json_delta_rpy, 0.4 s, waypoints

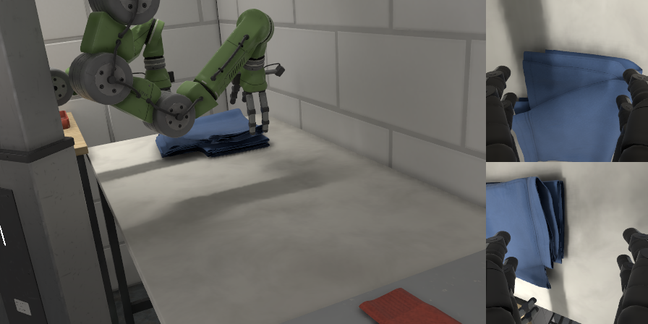R 438 -257 127, 24 30 -92, -60 -70 -39, 126, tips 18 -75 147, 18 74 146, -18 74 147, -18 -74 147. L 404 13 110, 0 0 -100, 65 76 0, 126, tips 19 74 147, 18 -74 147, -18 -74 147, -18 74 147. Base. Camera -718 -906 452, 81 48 -33, 48 -87 -9

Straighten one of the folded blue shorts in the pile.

{"right": {"position": {"x": 0.1, "y": -6.9, "z": 85.4}, "rotation": {"roll": -0.4, "pitch": -0.1, "yaw": -0.1}, "thumb": {"thumb_x": 0.0, "thumb_y": 0.6, "thumb_z": 0.0}, "index": {"index_x": 0.0, "index_y": -0.1, "index_z": 0.1}, "middle": {"middle_x": 0.0, "middle_y": 0.2, "middle_z": 0.0}, "ring": {"ring_x": 0.0, "ring_y": 0.6, "ring_z": 0.0}}, "left": {"position": {"x": -0.3, "y": -0.2, "z": 82.7}, "thumb": {"thumb_x": 0.0, "thumb_y": 0.4, "thumb_z": -0.1}, "index": {"index_x": 0.0, "index_y": 0.5, "index_z": 0.2}, "middle": {"middle_x": 0.0, "middle_y": 0.1, "middle_z": 0.1}, "ring": {"ring_x": 0.0, "ring_y": -0.1, "ring_z": 0.1}}}
